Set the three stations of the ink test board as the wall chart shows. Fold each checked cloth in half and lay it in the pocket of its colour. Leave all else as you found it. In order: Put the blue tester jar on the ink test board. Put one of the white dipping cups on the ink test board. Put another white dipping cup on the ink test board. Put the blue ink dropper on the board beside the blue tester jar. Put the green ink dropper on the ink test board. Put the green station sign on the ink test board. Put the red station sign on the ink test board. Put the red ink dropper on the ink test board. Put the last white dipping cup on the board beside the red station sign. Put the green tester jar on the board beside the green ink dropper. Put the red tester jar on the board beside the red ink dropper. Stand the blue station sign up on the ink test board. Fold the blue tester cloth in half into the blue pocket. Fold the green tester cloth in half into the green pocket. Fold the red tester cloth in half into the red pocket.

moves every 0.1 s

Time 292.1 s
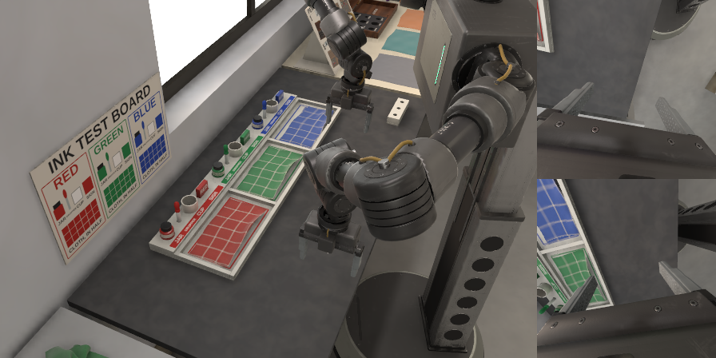C540 R560719572500600500591500458108e525616610 L533719436500600500591500458109e544620384

done
